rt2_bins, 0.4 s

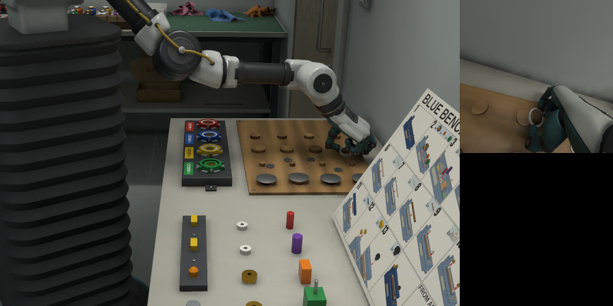R 537 -526 3, 10 24 -96, 72 -69 -10, 24, tips 17 20 107, 17 74 108, 6 44 74, -10 40 66, -22 39 59. Base. Camera -411 -1452 551, 50 77 -39, 84 -54 2

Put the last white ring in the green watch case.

0 127 128 128 128 128 128 191 128 128 128 128 128 128 128 128 128 128 128 128 128 128 128 128 128 128
